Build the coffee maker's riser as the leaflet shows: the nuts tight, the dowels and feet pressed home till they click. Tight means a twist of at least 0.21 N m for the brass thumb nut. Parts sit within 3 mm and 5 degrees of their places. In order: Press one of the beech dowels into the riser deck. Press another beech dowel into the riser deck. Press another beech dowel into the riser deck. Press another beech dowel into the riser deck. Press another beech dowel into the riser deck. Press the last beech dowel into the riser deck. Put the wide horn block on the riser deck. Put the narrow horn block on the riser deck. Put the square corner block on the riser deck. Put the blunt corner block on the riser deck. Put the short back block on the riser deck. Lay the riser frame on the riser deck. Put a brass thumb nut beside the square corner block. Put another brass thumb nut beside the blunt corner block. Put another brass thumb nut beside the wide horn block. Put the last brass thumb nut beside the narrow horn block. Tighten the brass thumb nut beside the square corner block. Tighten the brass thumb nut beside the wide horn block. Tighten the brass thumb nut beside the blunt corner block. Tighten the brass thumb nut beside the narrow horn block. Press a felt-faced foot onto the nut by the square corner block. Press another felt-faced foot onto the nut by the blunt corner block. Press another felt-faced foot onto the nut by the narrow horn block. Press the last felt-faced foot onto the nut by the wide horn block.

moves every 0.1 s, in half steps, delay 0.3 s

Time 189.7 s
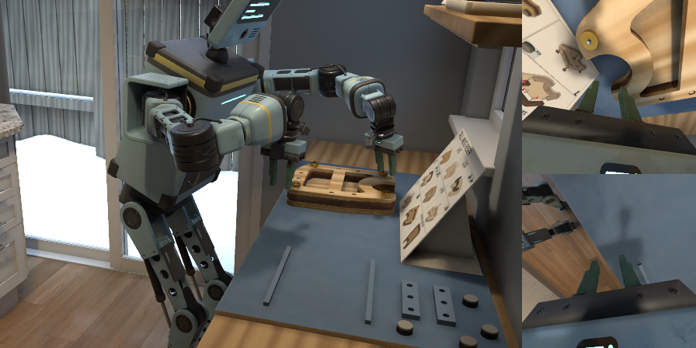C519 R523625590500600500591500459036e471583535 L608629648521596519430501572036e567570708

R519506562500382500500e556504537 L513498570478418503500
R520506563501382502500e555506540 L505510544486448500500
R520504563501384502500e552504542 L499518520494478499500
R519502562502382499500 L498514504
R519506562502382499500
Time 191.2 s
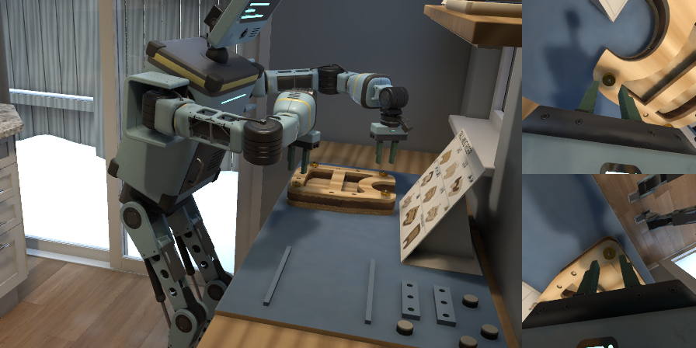C519 R537630636500600500419500558036e508588566 L612630674500600500402500479036e569574737

hold
hold
R499510498500498500500 L502510499
R499522498500496500500 L502522499500498500500
R499536498502494499500 L502536499500496500500
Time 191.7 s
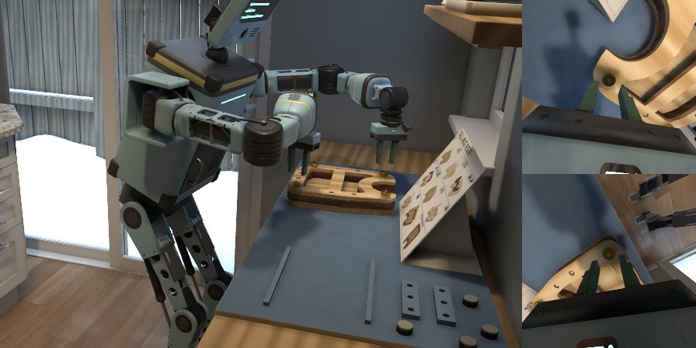C519 R538631636500600500418500557036e508588566 L612630674500600500402500479036e569574737

R500542500 L500542500
R500538500500498500500 L500538500
R500526500500498500489 L500526500500500500488
R500514500500500500500 L500514500
hold
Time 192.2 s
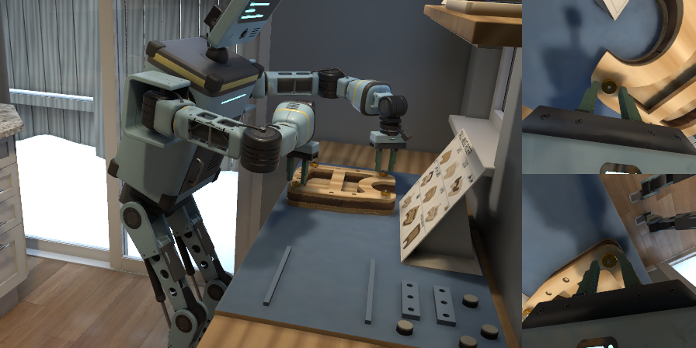C519 R537639636500600501416500554036e507592565 L612638674500600500403500477036e569577737

R500504500500500500496
hold
L501506502500500500496
R500504500500508500500 L501506502500508500500
R500504500500548500500 L503506501500546500500
R500504500501590502500e501502502 L503504501500588500500e502498499
